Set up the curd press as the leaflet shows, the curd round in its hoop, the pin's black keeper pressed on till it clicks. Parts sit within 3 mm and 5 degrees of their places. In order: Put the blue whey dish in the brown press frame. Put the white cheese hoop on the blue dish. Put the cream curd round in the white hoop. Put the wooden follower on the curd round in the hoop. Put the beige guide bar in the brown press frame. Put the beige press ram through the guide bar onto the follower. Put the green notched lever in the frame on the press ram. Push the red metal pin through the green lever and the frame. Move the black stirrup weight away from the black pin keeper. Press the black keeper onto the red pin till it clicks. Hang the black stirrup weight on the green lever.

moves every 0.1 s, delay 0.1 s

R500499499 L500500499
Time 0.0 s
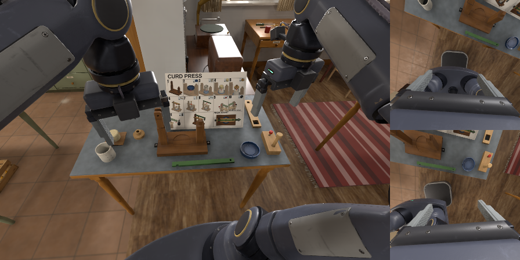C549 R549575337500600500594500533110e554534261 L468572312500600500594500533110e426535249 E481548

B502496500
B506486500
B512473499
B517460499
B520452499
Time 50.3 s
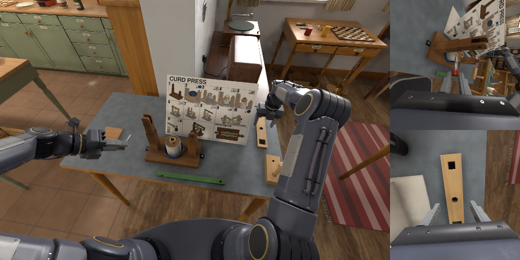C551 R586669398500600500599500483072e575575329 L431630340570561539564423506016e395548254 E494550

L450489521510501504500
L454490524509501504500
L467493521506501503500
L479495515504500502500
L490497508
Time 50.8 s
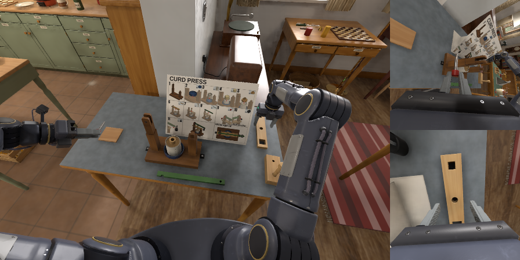C551 R586669398500600500599500483072e576575329 L406625350566558547569428492016e388555256 E494550

L497498502501500501500
hold
hold
hold
L501499499
L502499499
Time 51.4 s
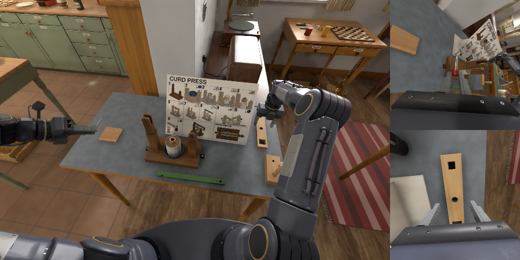C551 R586669398500600500599500483072e576575329 L404624352566559548570429490016e387556257 E494550

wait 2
L501499499
hold
R500500499
R500504499
R500509499499501501500
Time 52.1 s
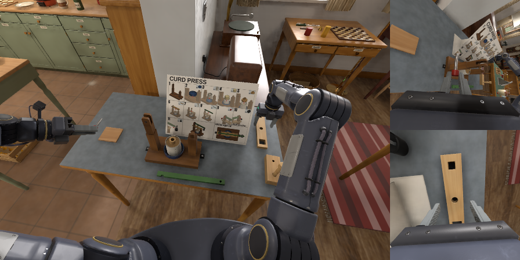C551 R586669398500600500599500483072e576575329 L404624352566558548570429490016e387556257 E494550

R501516499
R501520499
R500517498
R500511498
R500505499
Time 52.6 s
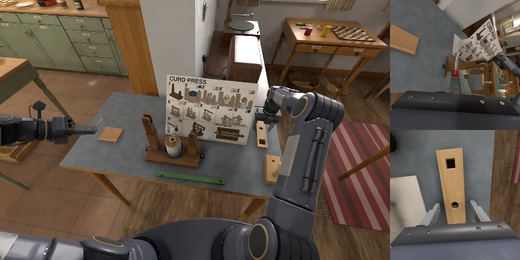C551 R586677398499600499598501483072e576580331 L404624352566558548570429490016e387556257 E494550

hold
hold
R501499499500500500460
R501499499500500500460
R500500499500500500460
R500500499500500500460
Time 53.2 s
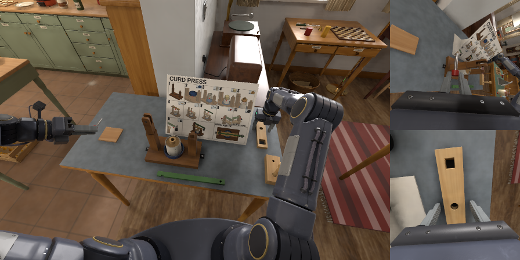C551 R586678398499600499598500482063e576580331 L404624352566558548570429490016e387556257 E494550

R500499499500500500460
R500499499501500500490
R500499499501500500490
R500499499500500500490
hold
